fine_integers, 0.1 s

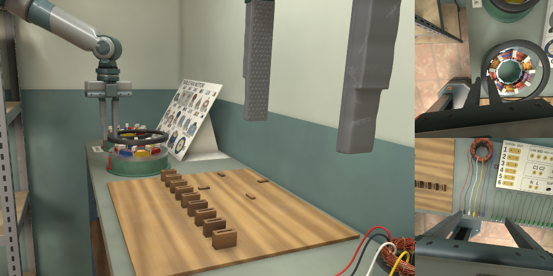R 467 -233 286, 0 0 -100, 0 -100 0, 128. L 386 568 111, -1 -1 -100, 99 12 -1, 18. Base. Camera 286 -477 331, 36 91 -21, 93 -37 3
46674,-23306,28597,-31394,5,27,12800,38565,56834,11113,20800,23523,-180,1835,0,0,0

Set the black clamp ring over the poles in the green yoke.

46647,-23327,28605,-31384,7,10,12800,38565,56783,10890,20772,23491,-82,4,1,-7,-2
